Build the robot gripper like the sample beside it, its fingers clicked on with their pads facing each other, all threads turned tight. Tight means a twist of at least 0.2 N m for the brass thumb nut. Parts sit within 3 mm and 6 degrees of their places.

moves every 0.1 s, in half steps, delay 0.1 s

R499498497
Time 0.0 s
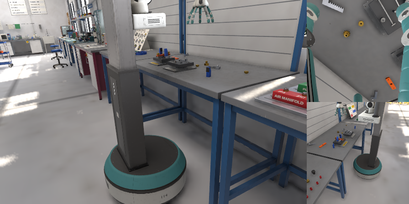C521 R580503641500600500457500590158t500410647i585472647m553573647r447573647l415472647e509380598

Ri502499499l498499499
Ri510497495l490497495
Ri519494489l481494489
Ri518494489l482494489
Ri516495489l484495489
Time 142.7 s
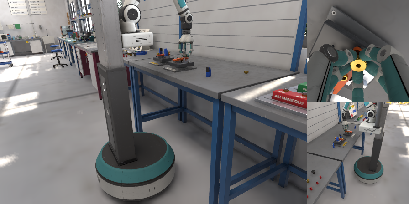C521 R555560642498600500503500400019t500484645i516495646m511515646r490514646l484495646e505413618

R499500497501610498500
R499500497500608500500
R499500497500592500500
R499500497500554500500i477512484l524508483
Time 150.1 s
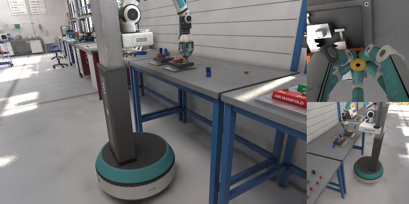C521 R555560642500600500578500438018t500484646i516494646m510515646r490514646l484494646e505412617

R499498497500606500500
R499498497498604499500m486477484r514477482l525510482
R499498497501604498500
R499498497501604498500
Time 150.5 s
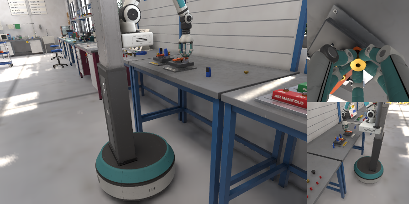C521 R555560642500600500511500401018t500484646i516495646m510515646r490514646l484494646e505412617

R500498496500604500500
R499498497500604500500
R499498497500594500500t500518489i477512482m485477483l526508482
R499498497500556500500
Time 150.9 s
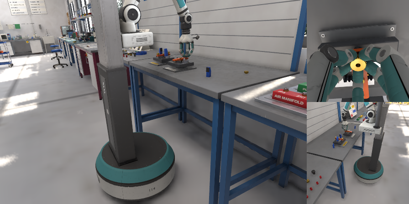C521 R555560642500600500439500421018t500484646i516495646m510515647r490514646l484495646e505412617

R499498497500520500500
hold
Rl525510482
Rt500513493i483509489m490483489r510483489l518508489
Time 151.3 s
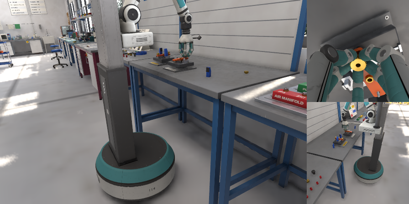C521 R555560642500600500421500439018t500484646i516495646m510515647r490514646l484494646e505412617

Rt500504498i495503497m497495497r503495497l506502497
R499498497500498500500t500499500i501500500m500501500r500501500l500499500
Rl500499500
R499498497500496500500m500500499r500500499l500499500
R499498497501488498500t500500499i500500499m500500499r499500499l500500499
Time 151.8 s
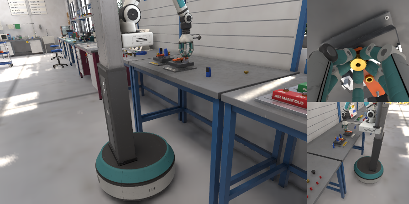C521 R555560642500600500422500438022t500482647i518494647m511517647r489516647l482494647e505412617

R499500497501472498500t500497499i503499499m502502499r498502499l497499499
R499500497502440501500t500495500i505499500m503503500r497504500l495499499
R499498497499410502500t500495500m504503500r498503500
R499498497500398500500t500497500i502499500m502501500l498500500
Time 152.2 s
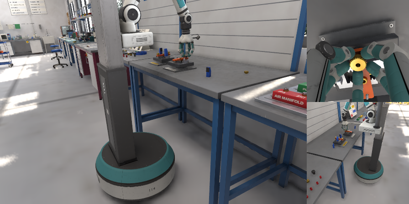C521 R555560641500600500446500416029t500478646i521493646m513519646r487518646l479493646e505412617

R498498499500396500500t500499500
R499500497500398500500
R499500497502398501500
R499498497502396501500
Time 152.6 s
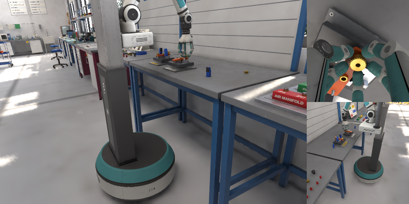C521 R555560642500600500519500402032t500476646i522493646m514519646r486519646l478493646e505412617

R499498497500394500500
R499498497500392500500
R499498497500392500500
R501498498500392500500
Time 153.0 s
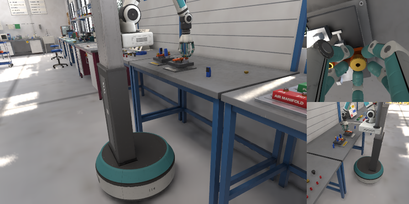C521 R555560641500600500583500444032t500476646i522493646m514519646r486519646l478493646e505412617

R500498500500392500500
R498498499500392500500
R499498497500392500500
R499500497500392500500
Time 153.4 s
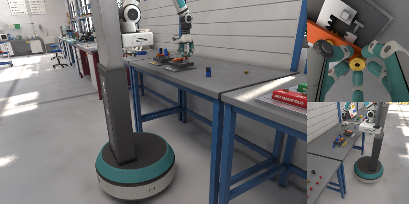C521 R555560642500600500598500521032t500476646i522493646m514519646r486519646l478493646e505412618

R499500497500392500500
R499498497500392500500
R499498497500392500500
R499498497500392500500
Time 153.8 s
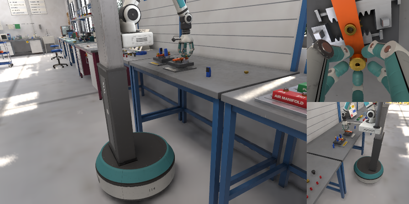C521 R555560642500600500553500585032t500476646i522493646m514519646r486519646l478493646e505412618

R499498497500392500500
R499498497500390500500
R499498497500390500500
R499498497500392500500
